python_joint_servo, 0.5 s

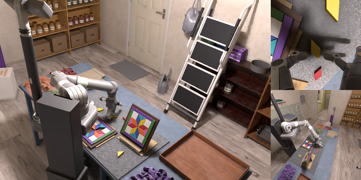R joints -55 103 -69 110 87 88 -86, 540 -18 52, 5 0 -100, 100 0 5, 46, tips 0 -36 158, 30 125 157, 0 33 160, -30 125 157. Torso joints 980. Base. Camera -960 -677 1435, 78 25 -57, 34 -94 6
arm.servo_j([-0.965, 1.801, -1.198, 1.912, 1.520, 1.533, -1.494])
arm.gripper.move(0.046)
arm.move_thumb(0.000, -0.036, 0.158)
arm.move_index(0.030, 0.125, 0.157)
arm.move_middle(0.000, 0.033, 0.160)
arm.move_ring(-0.030, 0.125, 0.157)
torso.move(0.980)
base.move(0.000, 0.000, 0.000)

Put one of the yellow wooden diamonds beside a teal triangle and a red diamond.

arm.servo_j([-0.962, 1.810, -1.181, 1.901, 1.558, 1.503, -1.494])
arm.gripper.move(0.042)
arm.move_thumb(0.000, -0.033, 0.158)
arm.move_middle(0.000, 0.030, 0.160)
